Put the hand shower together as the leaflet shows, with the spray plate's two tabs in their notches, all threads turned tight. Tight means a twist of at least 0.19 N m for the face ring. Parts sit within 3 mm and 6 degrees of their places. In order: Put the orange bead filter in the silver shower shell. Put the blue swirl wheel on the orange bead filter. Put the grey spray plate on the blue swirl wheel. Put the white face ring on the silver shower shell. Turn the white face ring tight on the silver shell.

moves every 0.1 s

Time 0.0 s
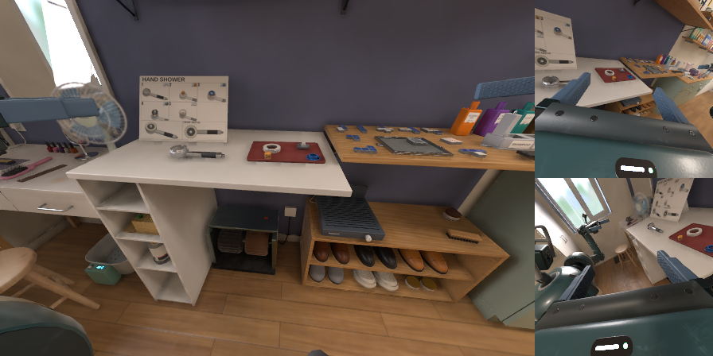C531 R569503305406517530533519593110e623561255 L433510319564506577577493436110e382580270 E514532

hold
B500501500
B501503501
B502507501
B503511501
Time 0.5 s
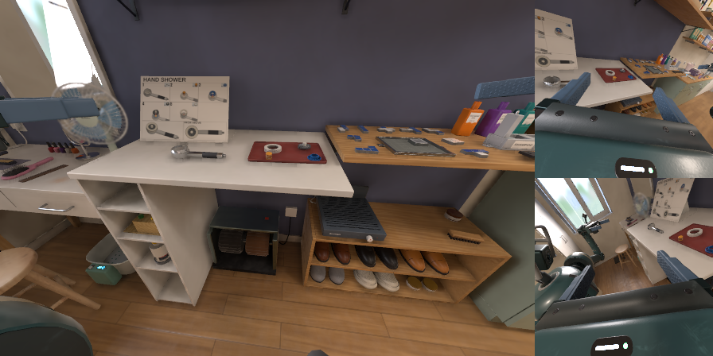C531 R570503305406517531534519592110e623562255 L434511321565506576576493435110e382581272 E514532

B503514502
B504517503
B505520503
B505523503
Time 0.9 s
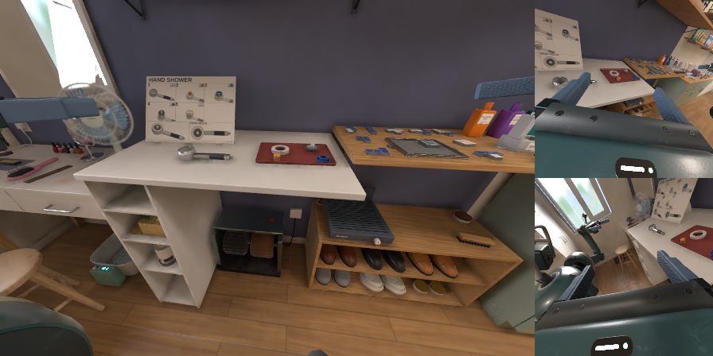C531 R568502309406517531533519592110e621560258 L432510323565506576576493436110e380579275 E514532

B506525504
B507528505
B507530505
B507532505
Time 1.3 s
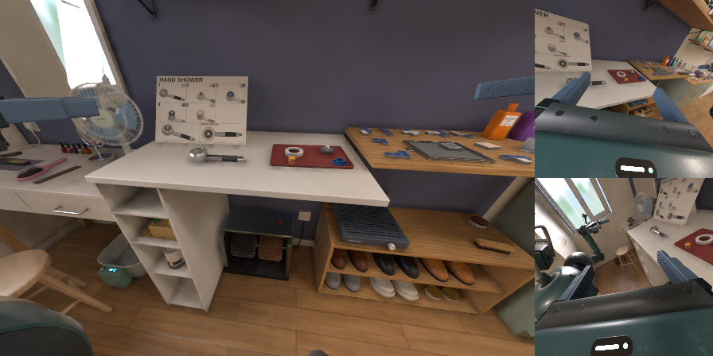C532 R568501307406517530533519592110e621560257 L432509321564506576577493436110e380579272 E514532

B508534505
B509535505
B509536505
B509537506
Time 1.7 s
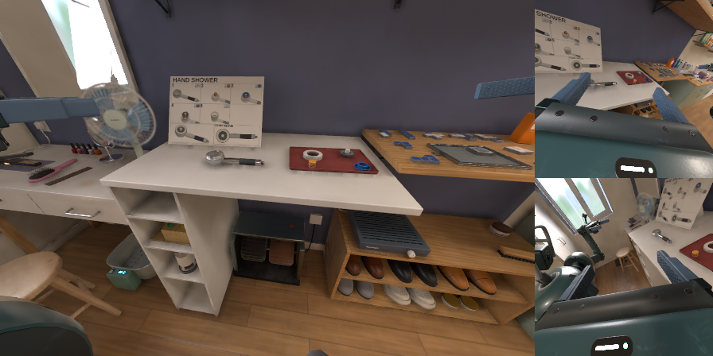C532 R568504307407517531534519592110e618562258 L431511323565506576576493435110e378581276 E514532

B509538506
B509538506
B509538505
B509538506
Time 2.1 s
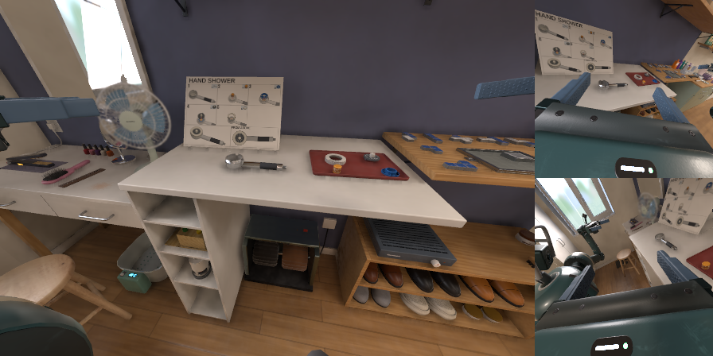C532 R570505308406517529532519593110e621563259 L433512321564506577577493437110e380582273 E514532

B509537506
B508536506
B508535505
B508533505
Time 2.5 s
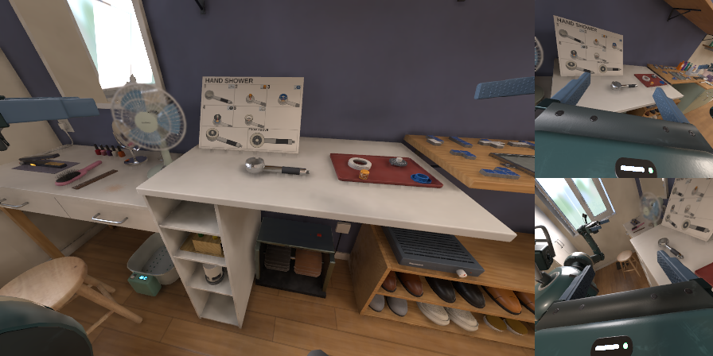C532 R569506306406517531534519592110e622564256 L433514321565506576576493435110e382583273 E514532

B508531504
B507529504
B506527504
B506525504
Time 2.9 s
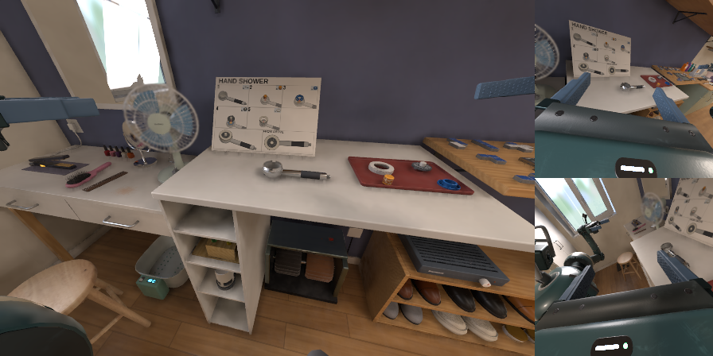C532 R571502307406517530533519592110e622560258 L434509322564506576576493436110e382579274 E514532

B505522504
B504518503
B504515502
B503512502
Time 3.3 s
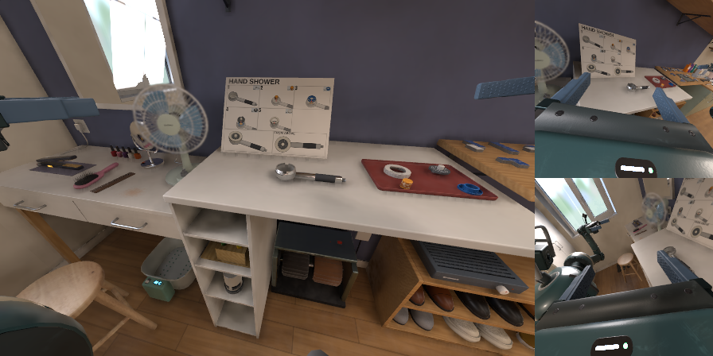C531 R570503305406517530533519592110e623561255 L433511320564506576576493436110e382580271 E514532

B502509501
B501505501
hold
hold
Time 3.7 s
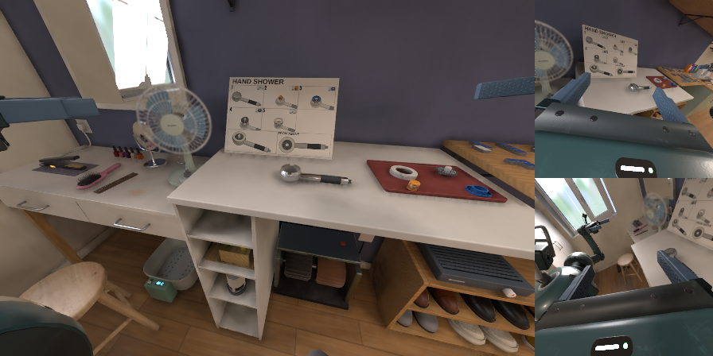C532 R569509309406517530533519592110e622567259 L432516324565506576576493436110e381586275 E514532

hold
hold
hold
E491499
E467495
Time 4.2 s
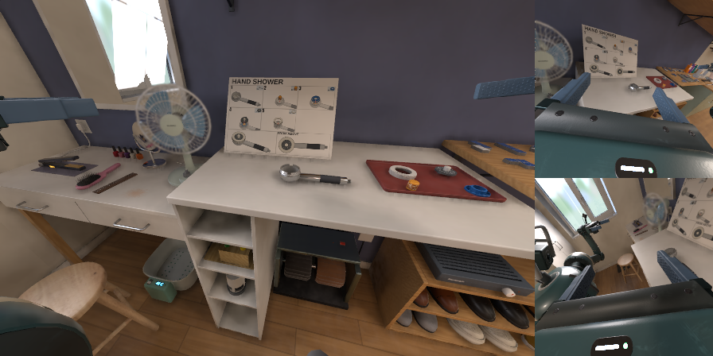C532 R569509309406517530533519592110e622567259 L432516324564506576576493436110e381586275 E513532

E435490
E407486
E395484
E403485
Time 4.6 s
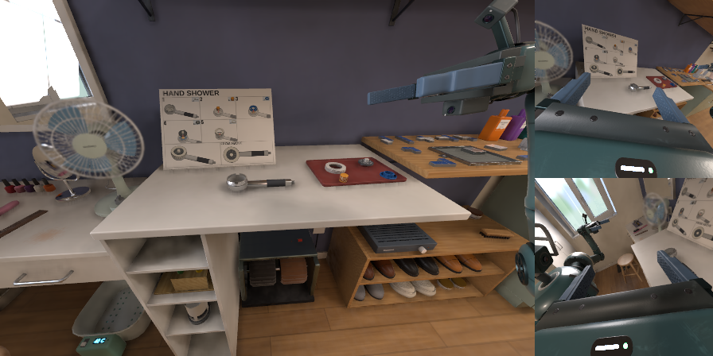C529 R549505322401517502505519598110e614563289 L414513296540506592592493461110e379582235 E494529

E431489
hold
hold
hold
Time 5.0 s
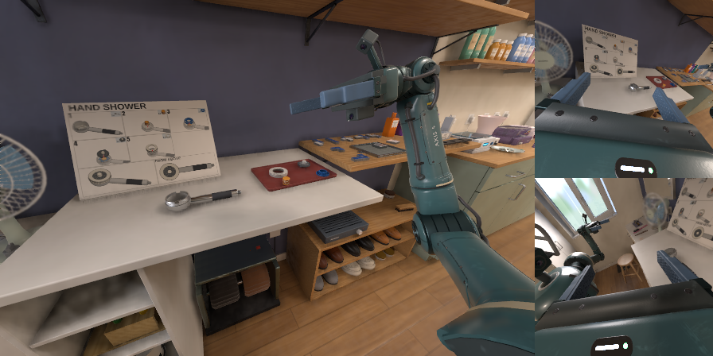C526 R512503334405517474478519596110e583562320 L389511272513506599599493488110e373581203 E480527

hold
hold
hold
R500501501500500500460 L500500501500500500482
R501504505500502498460 L501503505499502499500
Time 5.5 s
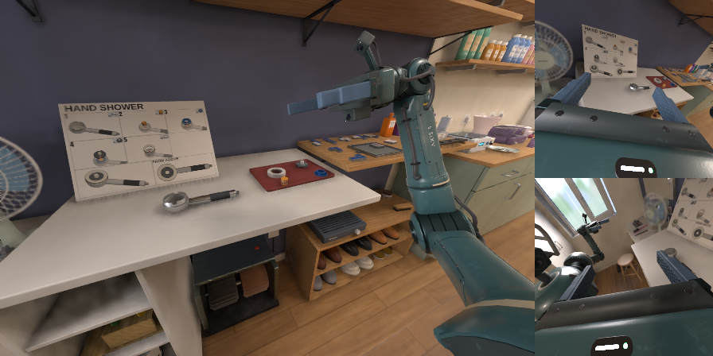C526 R511504334405517474477519596104e583562321 L389511271512506599599493488104e373581202 E480526

R502508511500505496460 L503507511497505498500
R503515521501509494460 L505512521495509497500
R504523530502512492460 L507517531494512497500
R504529537501513490462 L509521537493514496500
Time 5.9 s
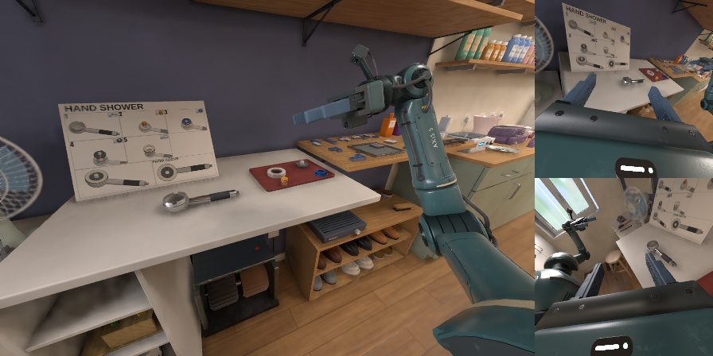C526 R512512345405527488493519598068e586561320 L392517282527513595596487474092e372580202 E480526

R505531540501513490500 L509524541492514496500
R505531540502513490500 L510524542491514497500
R505531539502513490500 L510523542490513497500
R504528535501512491500 L509521537491511497500
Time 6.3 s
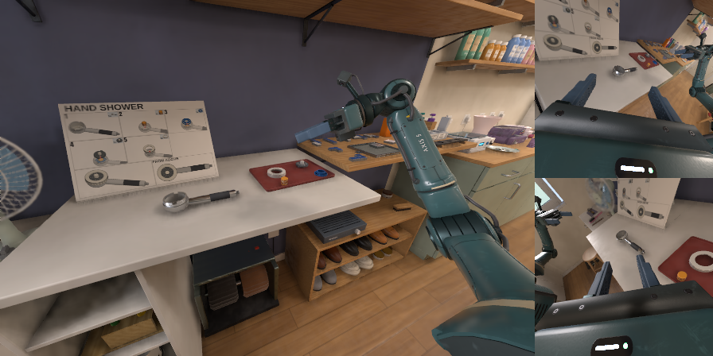C526 R514524360409540505513517598044e589561318 L395526298545523586589479459092e368571202 E480526

R503525531501511493500 L507519532492509497500
R502524529502510493500 L505517531493509498500e492485522
R502526530501510492500 L506517533492509498500e496500541
R502528531501511492500 L508519536491510498500
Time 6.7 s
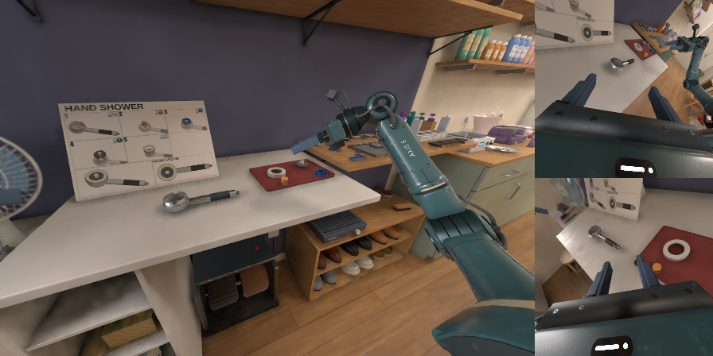C526 R516537376417551522532512594044e589561318 L399535315560532573580468449092e365564213 E480526

R501530531502512492500 L509520537490510499500
R500533532502513490500 L509521538489511499500
R497531527501513490500 L508519534488511499500
R496526520502513491500 L506515527488510500500
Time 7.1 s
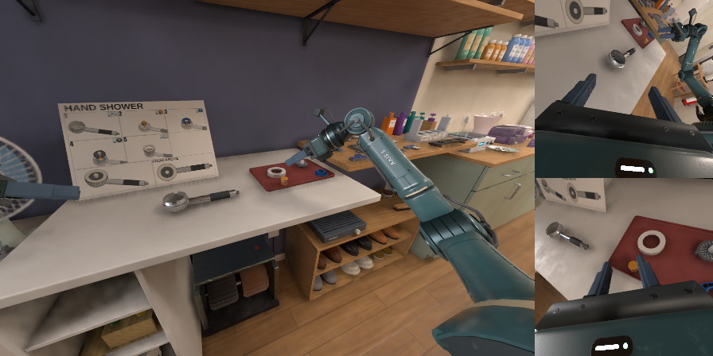C526 R515550388431562538551505586044e587562319 L403544331572543555570457442092e369566237 E480526

R497518512502511493500 L504509518491508501500
R497512506501507495500 L503506512494505500500
R498505502500504497500 L501503506497502500500
R499501500
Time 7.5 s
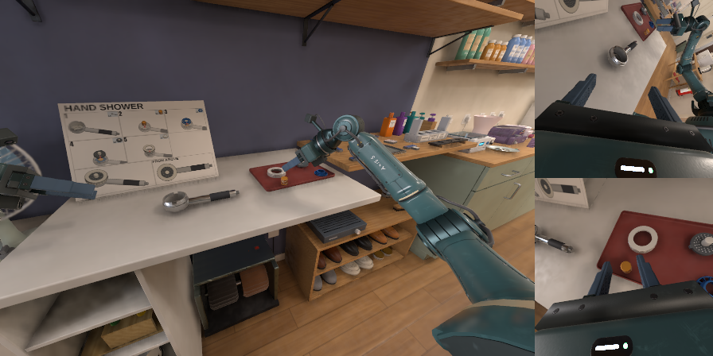C526 R514555391440566545559500581044e586562319 L404546335575547546566453441092e372563248 E480526

hold
L500500500500500500500
hold
R500500500500500500491
R499505501
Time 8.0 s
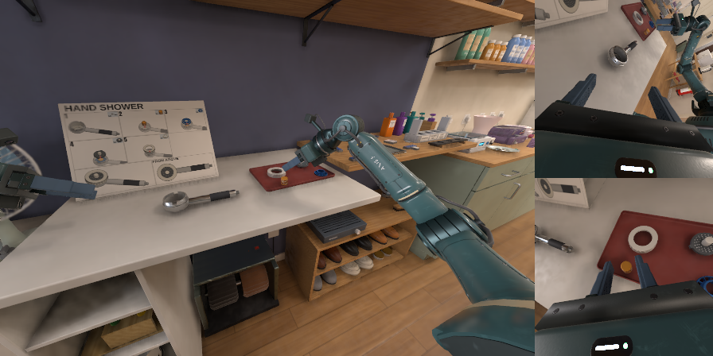C526 R514555391440566545559500580035e586562319 L404546335575547546566453441092e372563248 E480526

R497512502
R494518503
R492522504
R493519505
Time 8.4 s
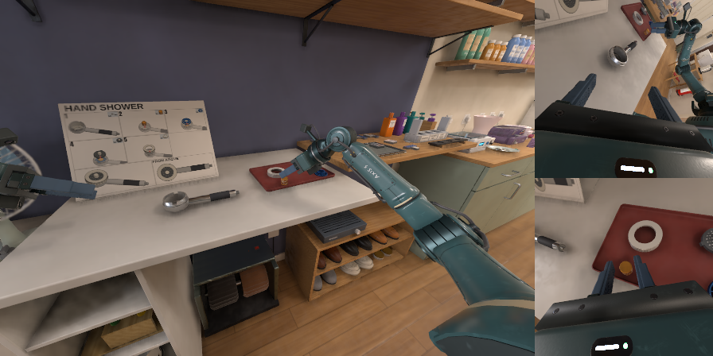C526 R511563393440566545559500581035e585565319 L404546335575547546566453441092e372563248 E480526

R495514504
R498507502
hold
R500500500
R500500500500500500480
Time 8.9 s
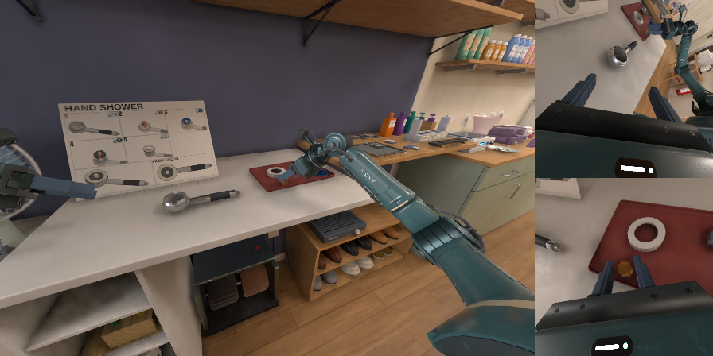C526 R510566394440566545559500581035e585567318 L404546335575547546566453441092e372563248 E480526

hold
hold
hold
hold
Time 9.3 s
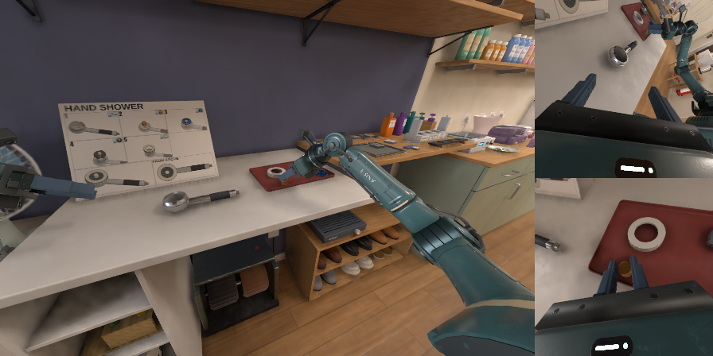C526 R510566394440566545559500581023e585567318 L404546335575547546566453441092e372563248 E480526

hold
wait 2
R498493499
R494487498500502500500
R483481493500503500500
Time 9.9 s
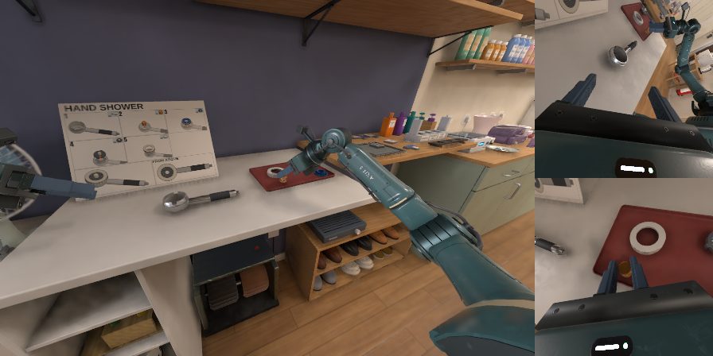C526 R508562393440566546561500579023e584566319 L404546335575547546566453441092e372563248 E480526

R471478487500504500500
R461480484501505500500
R455485481500504500500
R452489480500504501500e466497513
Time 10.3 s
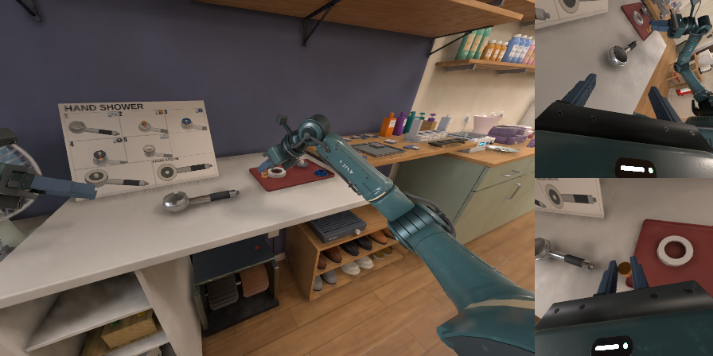C526 R491554386444566550566500575023e574563325 L404546335575547546566453441092e372563248 E480526

R452491480500505501500e464499511
R452494479500505500500
R451496479500504500500
R451497479500504500500
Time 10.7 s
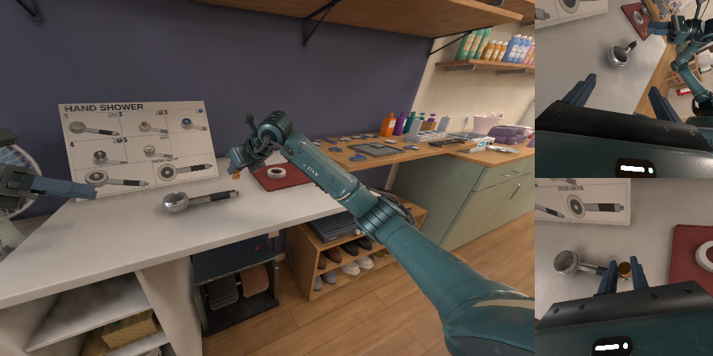C527 R472555375447566553571500570023e561564327 L408549333575547546566453441092e376565246 E480526

R452497479500505500500
R452499479500505500500
R452501480501504500500
R452502480501504501500
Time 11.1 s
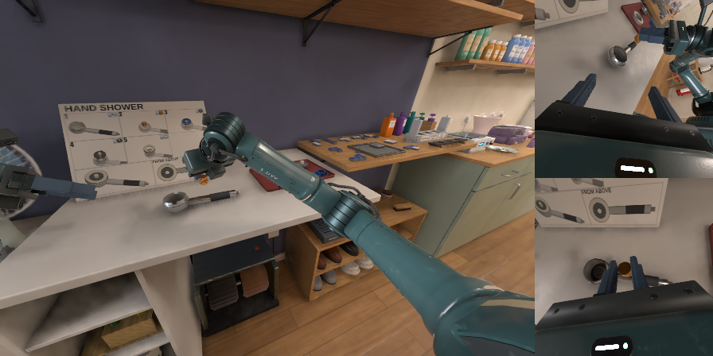C527 R451555366451566558576499565023e542560328 L408549333575547546566453441092e376565246 E480526

R455504480500504501500
R463506483500505500500
R472508488500505500500
R482509492
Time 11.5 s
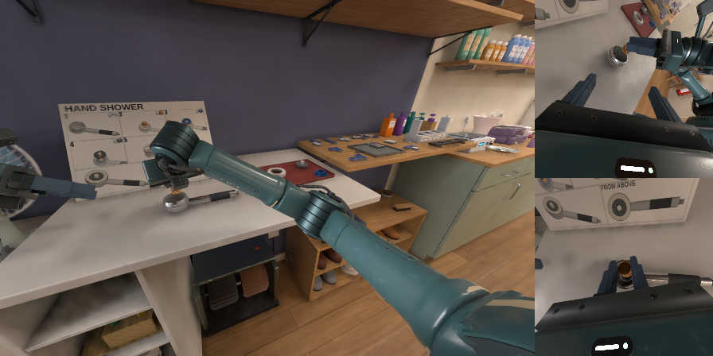C527 R436558359455566561580500559023e526558325 L408549333575547546566453441092e376565246 E480526

R492508496500501500500
R498505499500501500500
hold
R500500500
hold
R500501500
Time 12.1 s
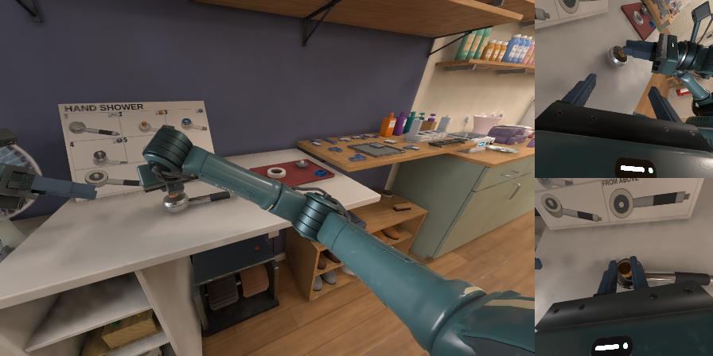C527 R434559359456566561581500558023e525559324 L408549333575547546566453441092e376565246 E480526

R501507501
R502513502
R502515501
R500513500
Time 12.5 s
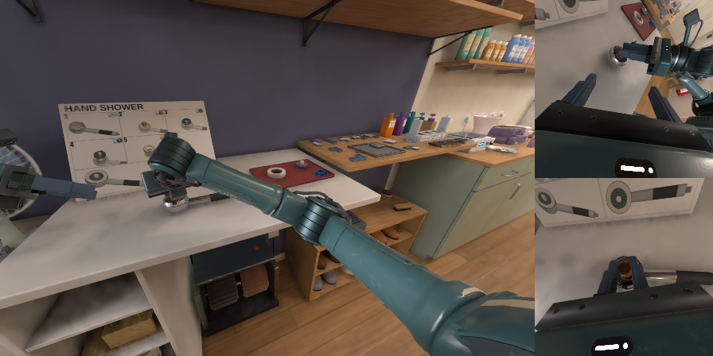C527 R435564359456566561581500558023e526561324 L408549333575547546566453441092e376565246 E480526

R500508500
R500505500
R500504500e503497502
R500506500e505495503
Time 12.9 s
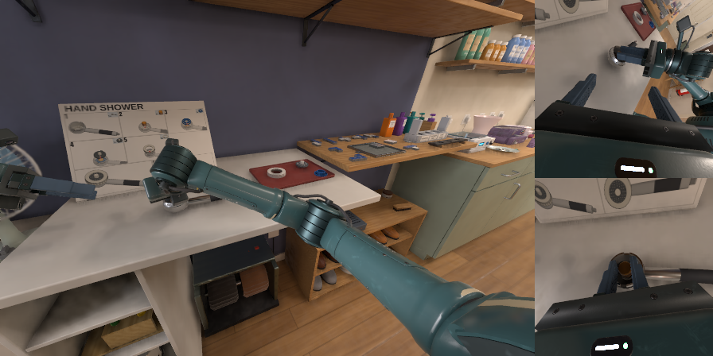C526 R431565361456566561581500558023e523560326 L404546335575547546566453441092e372563248 E480526

R500506500
R500506500
R500509500 L500500500
R500509500
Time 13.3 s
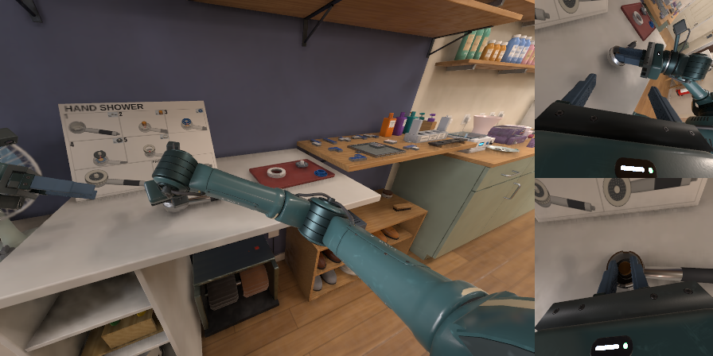C526 R431566361456565562581500558023e524560327 L404546335575547546566453441092e372563248 E480526

R500512500
R500515500
hold
hold
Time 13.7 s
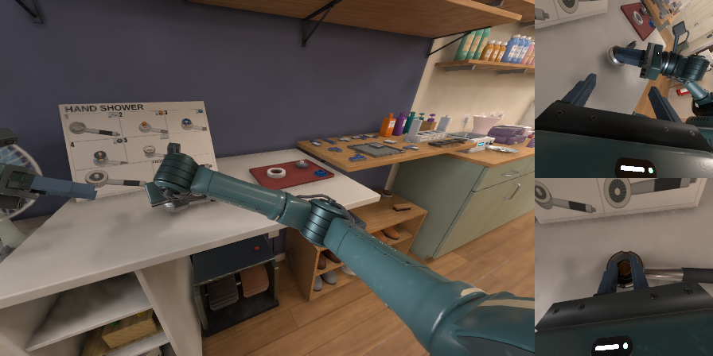C526 R431566362455563563581500558023e525561327 L404546335575547546566453441092e372563249 E480526

R500510500
R500505500
R500500500
R500497500
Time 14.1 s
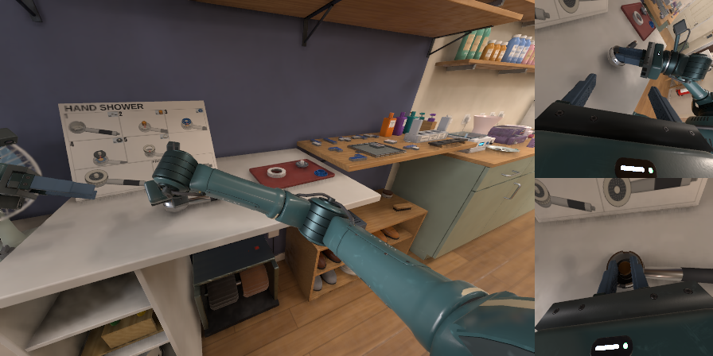C526 R431566361456565562581500558023e524560327 L404546335575547546566453441092e372563248 E480526

R500496500
hold
hold
hold
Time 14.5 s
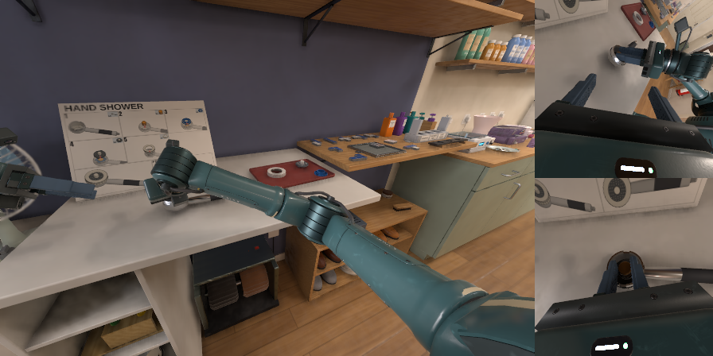C526 R431565361456566561581500558023e524559327 L404546335575547546566453441092e372563248 E480526

R500503499
R500506499
R500505500
hold
R500502500
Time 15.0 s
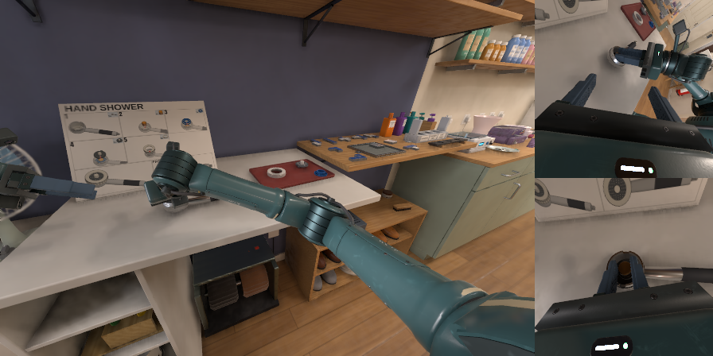C526 R431566361456565562581500558023e524560327 L404546335575547546566453441092e372563248 E480526

R500500500
R500499500
R500499500500500500510
R500499500500500500503
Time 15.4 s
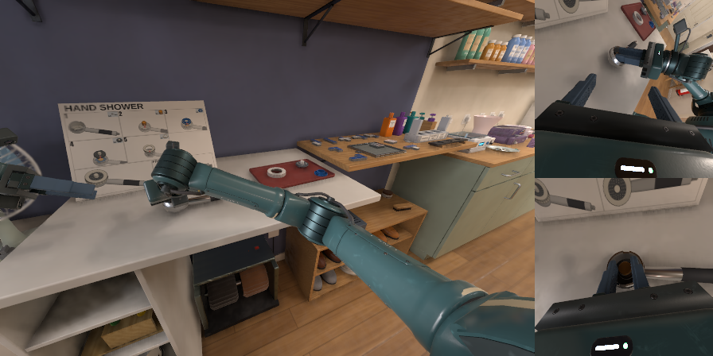C526 R431566361456565561581500558028e524559327 L404546335575547546566453441092e372563248 E480526

hold
hold
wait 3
R500494500
R502487501
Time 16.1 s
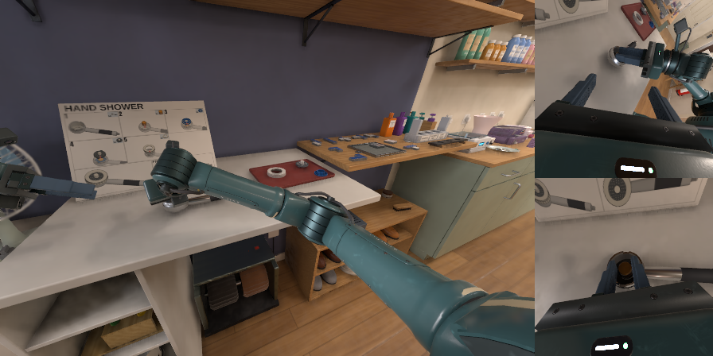C526 R431565361456566561581500558026e524559327 L404546335575547546566453441092e372563248 E480526

R510481504500501500500
R521479509500503500500
R534482514500506500500
R543487517500508500528
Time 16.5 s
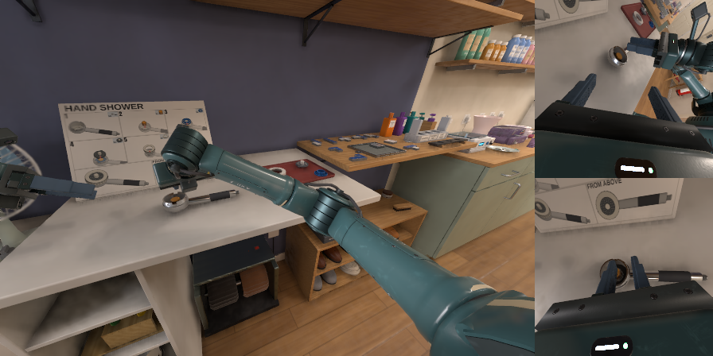C526 R440556365459565564584500554026e529555329 L404546335575547546566453441092e372563248 E480526

R547492519500509500500
R548494520500509500500
R549496520500509500500
R548498520501509500500
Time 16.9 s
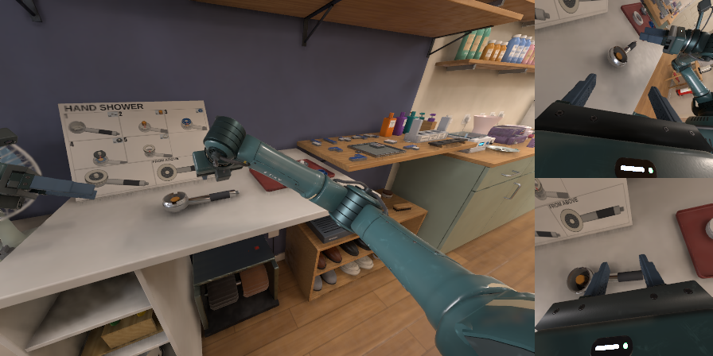C526 R462553373468565569591500542054e544555331 L404546335575547546566453441092e372563248 E480526

R548499520501510500500
R548499520500510500500
R548499520500509500500
R549500520500509499500
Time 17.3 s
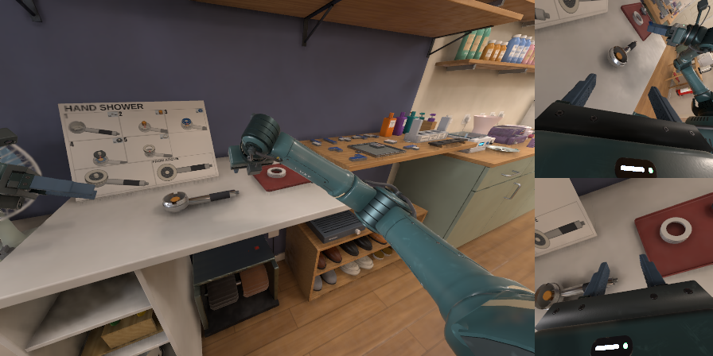C526 R481553380477564573595500531054e559556330 L404546335575547546566453441092e372563248 E480526

R549500520500510499500
R549501521500510500500
R548502521501509500500
R548502520501509500500
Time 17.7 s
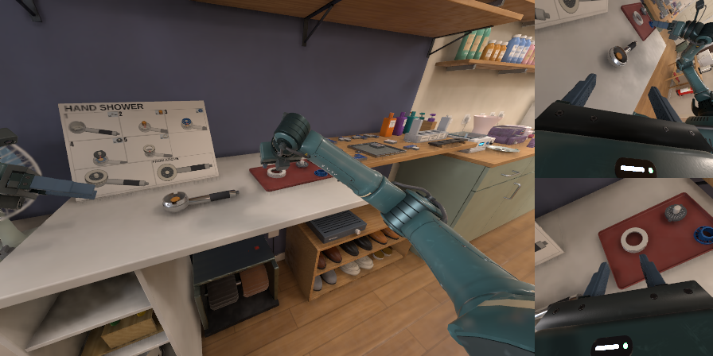C526 R505553390489564576599500515054e572556327 L404546335575547546566453441092e372563248 E480526

R548503520500510500500
R549504521500510500500
R547505521501509500500
R547505521501509500500
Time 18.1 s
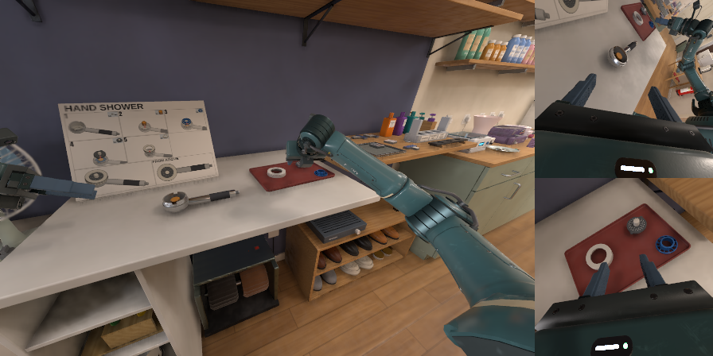C526 R527555399500564577600500500054e582557323 L404546335575547546566453441092e372563248 E480526

R546507521500509500500
R543509521500510500500
R535511519501510500500
R526511516501509500500
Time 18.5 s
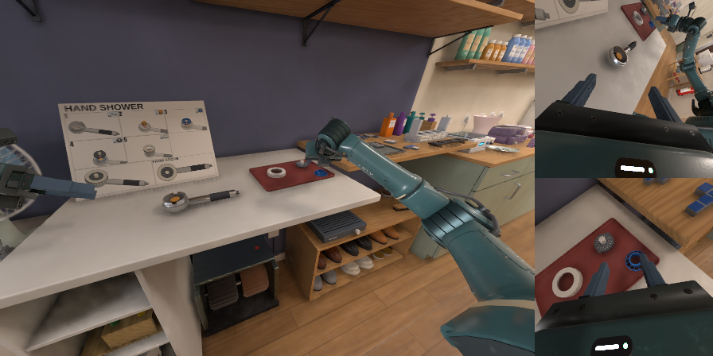C526 R545558408511563577599500486054e588557319 L404546335575547546566453441092e372563248 E480526

R516511510500506499500
R507508506500504499500
R502504503
hold
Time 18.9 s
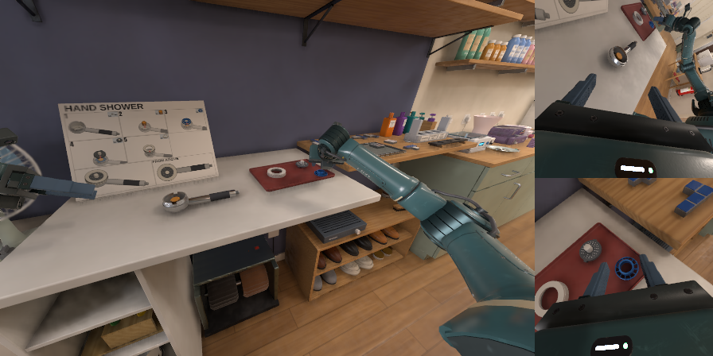C526 R550562412517563576598500479054e587558320 L404546335575547546566453441092e372563248 E480526

R500500500
hold
R500500500500500500487
R500503501
R500507502
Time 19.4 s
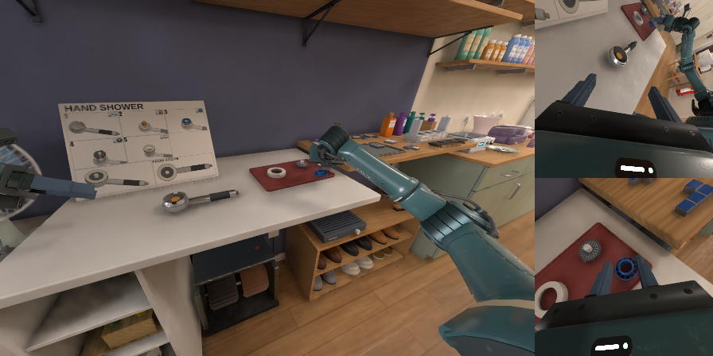C526 R550562412517563576598500479041e587558320 L404546335575547546566453441092e372563248 E480526

R501511503
R501512505
R501510505
R500506503
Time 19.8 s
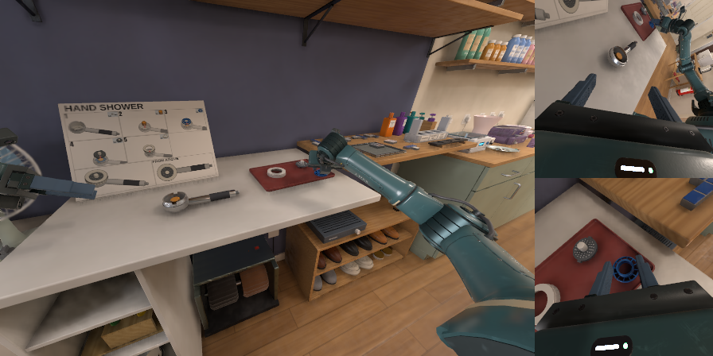C526 R551567414517563576598500479041e587560319 L404546335575547546566453441092e372563248 E480526

R500503501
hold
hold
R500500500500500500485
hold
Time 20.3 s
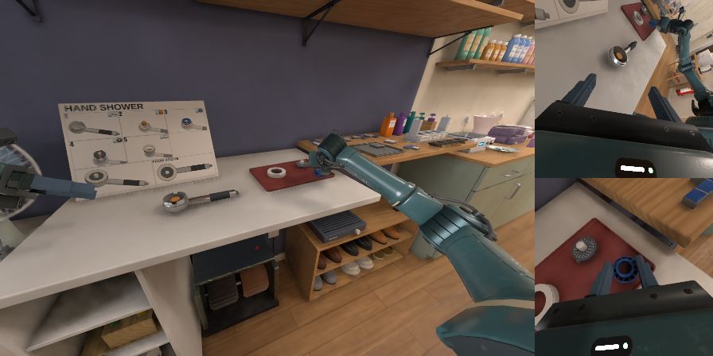C526 R551568414517563576598500479040e587560319 L404546335575547546566453441092e372563248 E480526

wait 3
R500500500500500500494
hold
hold
R498494499500499500500
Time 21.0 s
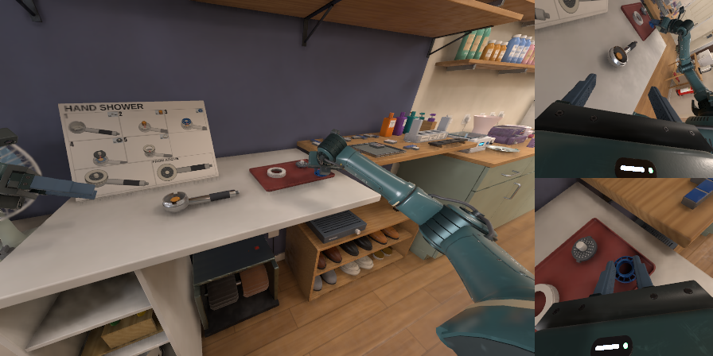C526 R550568414516563576598500479031e587560319 L404546335575547546566453441092e372563248 E480526

R494488497500497500500
R483484492500494500500
R471482487500492500500
R461484482500492500500
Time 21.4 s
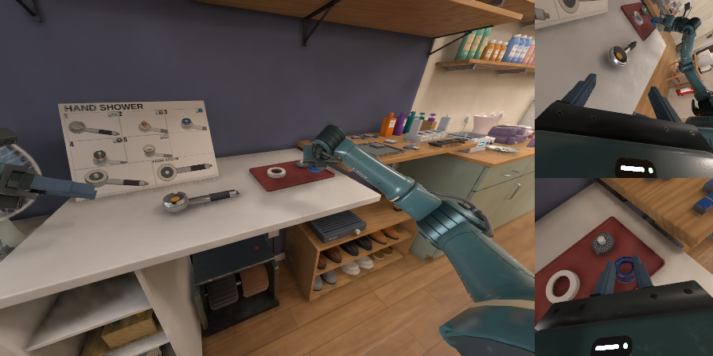C526 R543562410510563577599500487031e586558320 L404546335575547546566453441092e372563248 E480526

R456487480500491501500
R455490480500491500500
R454492480500491500500
R453494479500491500500
